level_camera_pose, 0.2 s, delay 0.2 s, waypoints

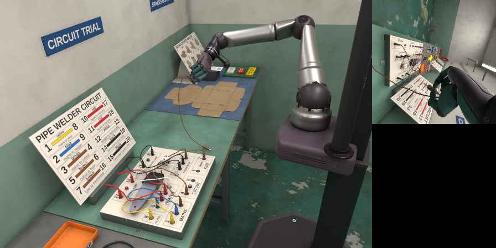R -15 483 1206, -82 56 -13, 15 0 -99, 0, tips 18 35 107, 19 55 108, 7 45 63, -11 43 56, -22 41 51. Base. Camera 1591, -3 50 87, 100 7 0
R496621551418556487515500401000t500500500i500500500m500500500r500500500l500500500 B500500500

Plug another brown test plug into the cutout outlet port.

R484634539417555515483500402000t501506497i501494497m500500501r501500501l501500501 B500501500
